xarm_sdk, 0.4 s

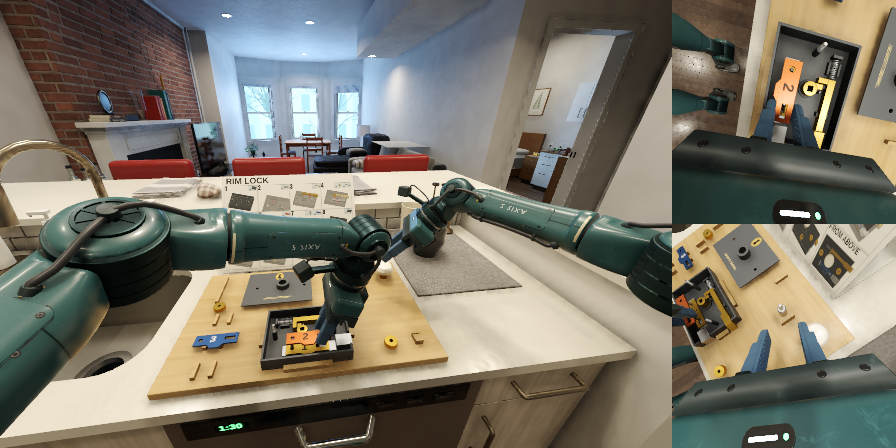R 619 -202 1047, 25 61 -76, 92 -39 0, 39. L 454 -27 985, 0 37 -93, 100 0 0, 23. Base. Camera 121 -12 1359, 90 -11 -41, -13 -99 0
right.set_servo_cartesian([619.3, -202.4, 1047.1, -179.6, -41.0, 67.1])
right.set_gripper_position(304)
left.set_servo_cartesian([454.2, -27.2, 985.2, 179.7, -21.5, 90.2])
left.set_gripper_position(177)
base.move(0.0, 0.0, 0.0)

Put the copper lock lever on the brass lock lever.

right.set_servo_cartesian([619.3, -202.5, 1047.0, -179.6, -41.0, 67.0])
left.set_servo_cartesian([454.2, -27.4, 981.9, 179.7, -21.5, 90.2])
left.set_gripper_position(0)
